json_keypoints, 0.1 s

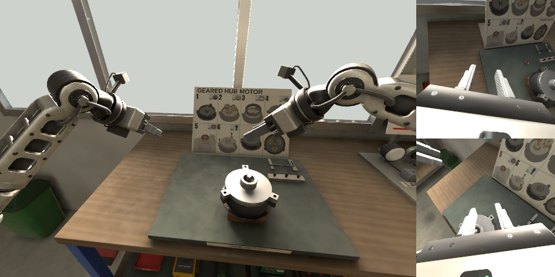R 518 -75 234, 40 60 -69, 83 -56 -1, 41. L 536 218 215, 65 -28 -71, -39 -92 0, 44. Base. Camera 130 9 439, 86 8 -51, 10 -100 0
{"right": {"points": [469.6, -146.8, 316.6, 492.8, -57.4, 234.1, 543.5, -91.8, 233.8]}, "left": {"points": [458.0, 251.2, 299.4, 523.8, 188.8, 214.6, 548.7, 247.5, 214.7]}, "base": [0.0, 0.0, 0.000]}

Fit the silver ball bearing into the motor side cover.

{"right": {"points": [506.1, -154.7, 283.7, 516.1, -62.8, 201.3, 571.4, -89.4, 201.2]}, "left": {"points": [458.0, 251.3, 299.5, 523.8, 188.9, 214.7, 548.7, 247.6, 214.8]}, "base": [-0.2, 0.0, 0.000]}
